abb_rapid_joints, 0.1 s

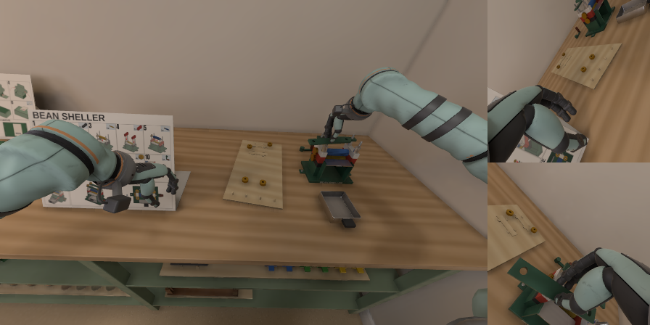R joints 69 88 -38 95 102 -94 70, 565 -427 208, 0 0 -100, 96 -28 0, 10, tips 10 24 104, 20 45 105, 6 48 103. L joints 75 56 -40 124 102 -100 69, 459 85 162, 0 0 -100, -76 65 0, 30, tips 12 -18 105, 20 -61 105, 5 -61 105. Torso joints 203. Base. Camera 175 -24 474, 75 -22 -63, -24 -97 4
T_ROB_R: MoveAbsJ [68.9,88.2,-38.3,95.3,101.5,-93.6,70.3], vmax, fine, tool0;
T_ROB_R: g_MoveTo 9.8;
T_ROB_R: Set_thumb [9.8,24.1,103.9];
T_ROB_R: Set_index [20.1,44.8,105.4];
T_ROB_R: Set_middle [5.7,48.1,103.4];
T_ROB_L: MoveAbsJ [74.7,56.3,-39.7,124.5,101.8,-99.5,69.2], vmax, fine, tool0;
T_ROB_L: g_MoveTo 30.1;
T_ROB_L: Set_thumb [12.2,-17.9,104.8];
T_ROB_L: Set_index [20.4,-60.8,105.1];
T_ROB_L: Set_middle [5.1,-60.6,105.4];
Set_torso [202.6];
Set_base [0.0,0.0,0.0];

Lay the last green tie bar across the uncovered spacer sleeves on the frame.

T_ROB_R: MoveAbsJ [66.4,89.4,-36.2,86.9,102.8,-89.6,58.0], vmax, fine, tool0;
T_ROB_R: g_MoveTo 0.0;
T_ROB_R: Set_thumb [14.7,44.5,96.3];
T_ROB_R: Set_index [17.3,34.0,100.8];
T_ROB_R: Set_middle [4.3,42.3,100.5];
T_ROB_L: g_MoveTo 29.9;
T_ROB_L: Set_thumb [12.3,-18.6,104.8];
T_ROB_L: Set_middle [5.0,-60.1,105.4];
Set_base [0.1,0.1,0.0];
